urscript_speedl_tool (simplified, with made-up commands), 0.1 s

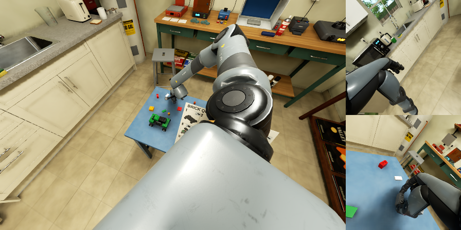R 7 697 580, -1 100 1, -21 -1 98, 15, tips 16 24 124, 25 67 124, 6 44 74, -13 41 66. L -602 306 -146, -1 100 1, 72 1 -69, 96, tips 17 13 122, 29 -106 123, 6 -107 125, -18 -107 121. Base. Head -46 58. Camera 719, 0 85 53, 100 0 0

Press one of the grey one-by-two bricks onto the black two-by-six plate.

right: speedl(in_tool([0.001, 0.001, -0.040, 0.00, 0.00, 0.00]), a=5)
right: rq_move(255)
right: set_thumb([-0.003, 0.033, -0.011])
right: set_index([-0.001, -0.020, -0.005])
right: set_middle([0.000, 0.000, 0.000])
right: set_ring([0.000, 0.000, 0.000])
left: speedl(in_tool([0.000, 0.000, 0.000, 0.00, 0.00, 0.00]), a=5)
left: rq_move(0)
left: set_thumb([0.000, 0.000, 0.000])
left: set_index([0.000, 0.000, 0.000])
left: set_middle([0.000, 0.000, 0.000])
left: set_ring([0.000, 0.000, 0.000])
set_base([0.000, 0.000, 0.00])
set_head([0.00, 0.00])
